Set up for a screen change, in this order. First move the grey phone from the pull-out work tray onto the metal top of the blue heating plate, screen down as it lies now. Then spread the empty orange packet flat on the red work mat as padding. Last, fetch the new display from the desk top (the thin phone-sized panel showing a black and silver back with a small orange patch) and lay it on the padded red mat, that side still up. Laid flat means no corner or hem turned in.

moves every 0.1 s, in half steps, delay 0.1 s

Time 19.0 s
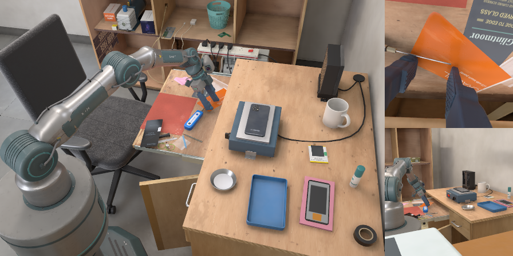C546 R512777554546588487547489588049e426682496

hold
hold
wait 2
R499504496502500500490
R499504496504500499484
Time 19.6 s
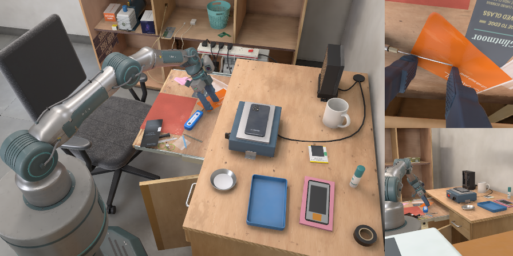C546 R512777554546588485547491588049e426683496

hold
R498504498505500497494
R497504497505500497500
R497504497507500496500
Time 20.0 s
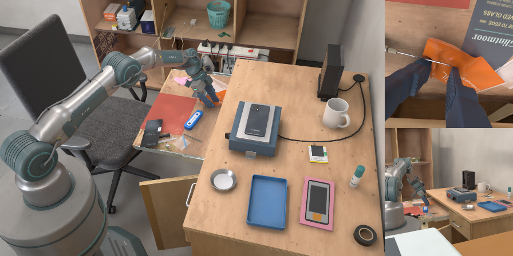C546 R512778554547587488546488588027e426680496

R499504496509500496500
R499504496509500496500
hold
hold
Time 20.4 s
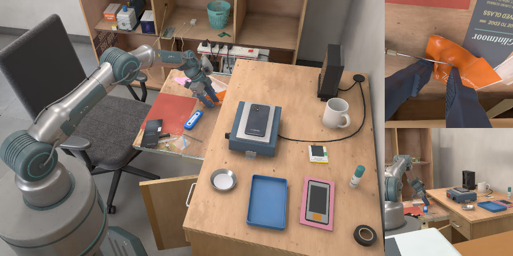C546 R512777554549587492546482587027e426676495

hold
R497502497502500500503
R497498497502500500507
R500490498
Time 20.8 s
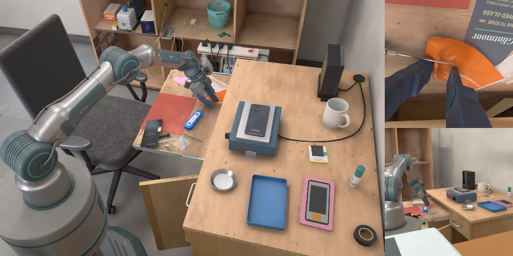C546 R512777554549587493546481587030e426676495

R497480497502500500506
R497468497
R496456499502500502500
R488460501509498504500
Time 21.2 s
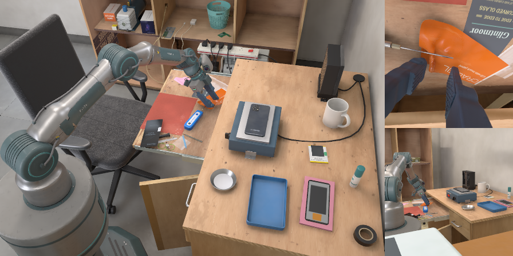C546 R511772554549587493546481587036e425671494

R480468503516496507497
R470478503523496511500
R464484504530496514496
R460486505533496511500
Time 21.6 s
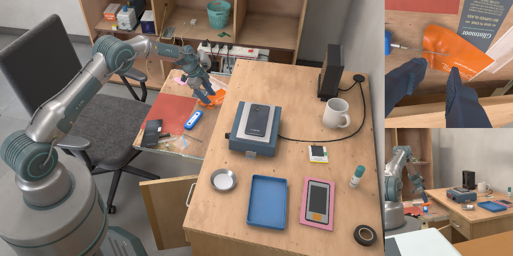C546 R506768555543590508545470584032e424659489

R458486505535498510500
R457486508537500508500
R456486506536504504497
R454484504535506500500
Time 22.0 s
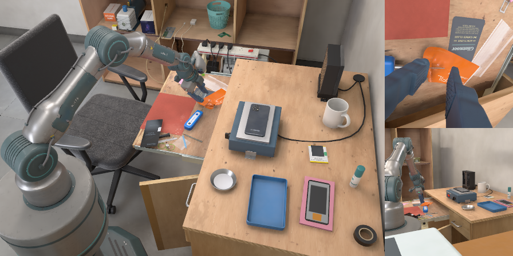C546 R497765557539587531547452574029e422648483

R454484506534506498500
R461488507527504500500
R470492505518504498500
R478492501511506495500
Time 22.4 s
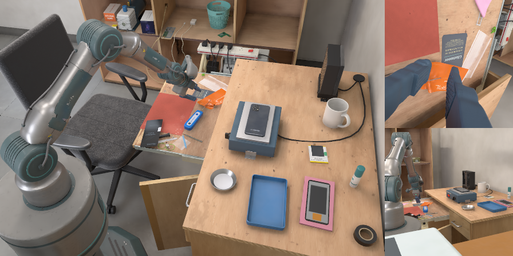C546 R490763558541579546549438561029e419642481

R479492499511506493500
R480492501509506494500
R480494503509504496500
R485492499510504498500
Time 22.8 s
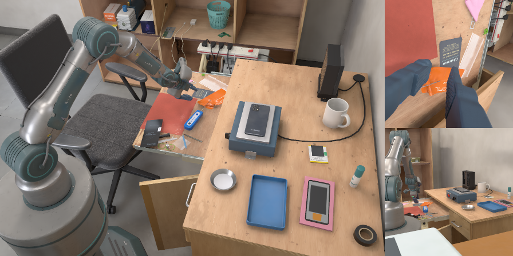C546 R486762559546573550549432555029e417640481

R491494498506502499500
hold
hold
hold
hold
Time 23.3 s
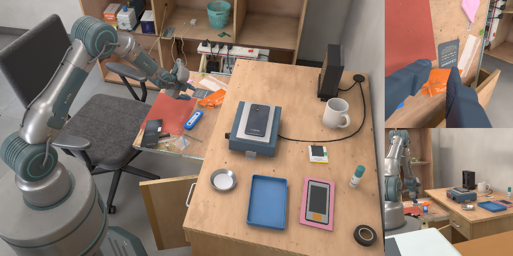C546 R485761559547572551549431553029e416640481

hold
R500496500
hold
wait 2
R505500497496498501500
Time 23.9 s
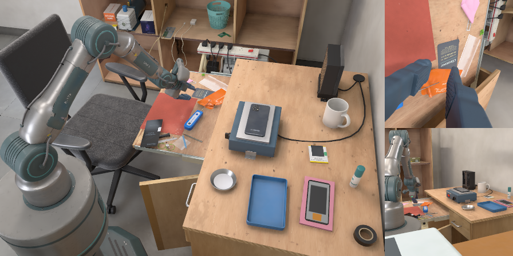C546 R485761559547572551549431553029e416640481

R513502495491496504500
R519502494489496505500
R517502494489496505500
R512502499489494507500
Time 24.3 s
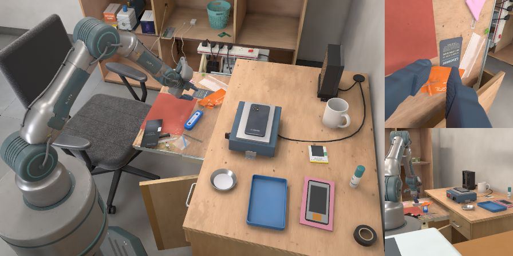C546 R489762558544577547549436559029e418642481

R512504499489494507500
R523504493482494504500
R536508488472494502500
R546508487465494500500
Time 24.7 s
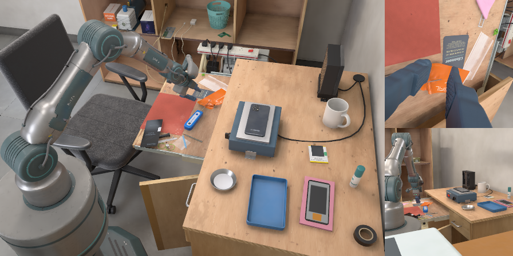C546 R493764558538584538548447569029e421645482

R546510487463496500500
R542508488464496496500
R542508488463498492500
R540508489465502490500
